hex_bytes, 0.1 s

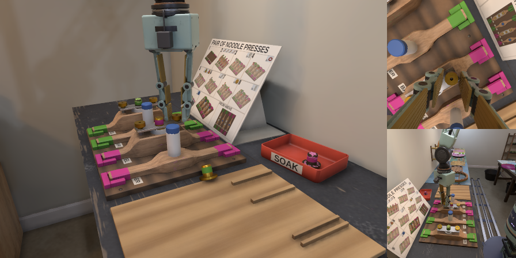R -54 230 708, 0 100 0, 97 0 -25, 35. Camera 329, -1 37 93, 100 3 0

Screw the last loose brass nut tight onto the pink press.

8008008008037FF610CD2
